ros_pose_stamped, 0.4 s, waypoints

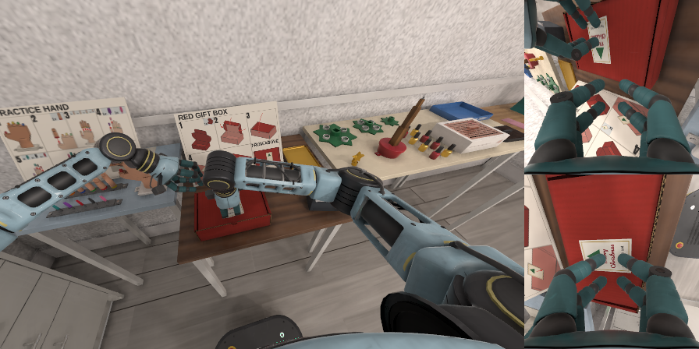R 474 -3 111, 28 0 -96, -96 0 -28, 15, tips 19 -15 131, 19 16 131, -19 15 131, -19 -15 131. L 555 92 161, 8 -62 -78, 6 79 -61, 18, tips 18 18 132, 19 -17 131, -19 -17 131, -19 17 131. Base. Head -15 46. Camera 133 -20 585, 67 -18 -72, -26 -97 0
right_pose: {position: {x: 0.4738, y: -0.0029, z: 0.1105}, orientation: {x: -0.698, y: 0.702, z: -0.101, w: 0.099}}
right_gripper: {position: 0.0150}
right_thumb: {thumb_x: 0.0187, thumb_y: -0.0153, thumb_z: 0.1312}
right_index: {index_x: 0.0186, index_y: 0.0159, index_z: 0.1314}
right_middle: {middle_x: -0.0186, middle_y: 0.0153, middle_z: 0.1306}
right_ring: {ring_x: -0.0186, ring_y: -0.0148, ring_z: 0.1315}
left_pose: {position: {x: 0.5546, y: 0.0919, z: 0.1610}, orientation: {x: 0.015, y: 0.944, z: -0.326, w: 0.047}}
left_gripper: {position: 0.0182}
left_thumb: {thumb_x: 0.0183, thumb_y: 0.0176, thumb_z: 0.1315}
left_index: {index_x: 0.0186, index_y: -0.0168, index_z: 0.1311}
left_middle: {middle_x: -0.0186, middle_y: -0.0170, middle_z: 0.1309}
left_ring: {ring_x: -0.0186, ring_y: 0.0172, ring_z: 0.1309}
base: {forward: 0.0000, left: 0.0000, turn_left: 0.000}
head: {pan: -0.258, tilt: 0.798}

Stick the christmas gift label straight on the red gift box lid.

right_pose: {position: {x: 0.5046, y: -0.0022, z: 0.0913}, orientation: {x: -0.705, y: 0.709, z: -0.015, w: 0.017}}
right_gripper: {position: 0.0142}
right_thumb: {thumb_x: 0.0187, thumb_y: -0.0157, thumb_z: 0.1312}
right_index: {index_x: 0.0186, index_y: 0.0156, index_z: 0.1313}
right_middle: {middle_x: -0.0186, middle_y: 0.0158, middle_z: 0.1307}
left_pose: {position: {x: 0.4920, y: 0.1677, z: 0.1910}, orientation: {x: 0.024, y: 0.972, z: -0.205, w: 0.116}}
left_gripper: {position: 0.0181}
left_thumb: {thumb_x: 0.0183, thumb_y: 0.0175, thumb_z: 0.1315}
left_index: {index_x: 0.0186, index_y: -0.0172, index_z: 0.1312}
left_middle: {middle_x: -0.0186, middle_y: -0.0173, middle_z: 0.1310}
left_ring: {ring_x: -0.0186, ring_y: 0.0179, ring_z: 0.1312}
base: {forward: 0.0001, left: 0.0000, turn_left: 0.000}
